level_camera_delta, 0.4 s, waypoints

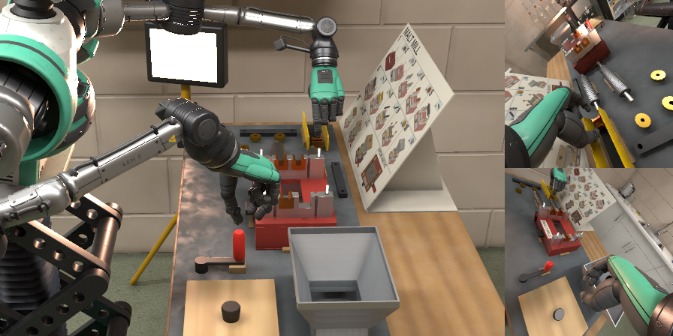R -7 656 1029, 0 100 0, 80 0 60, 18, tips 15 31 124, 23 63 125, 6 64 125, -10 40 66, -21 39 60. L 152 789 1612, 0 100 0, 0 0 100, 24, tips 15 -20 124, 15 -74 126, 7 -44 74, -10 -40 66, -21 -39 60. Base. Camera 858, 0 49 87, 100 0 0

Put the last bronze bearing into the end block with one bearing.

R500500500500500500501t500501500r500500500l499500500 L503533501501500500501t500500500m500500500r500500500l500500500
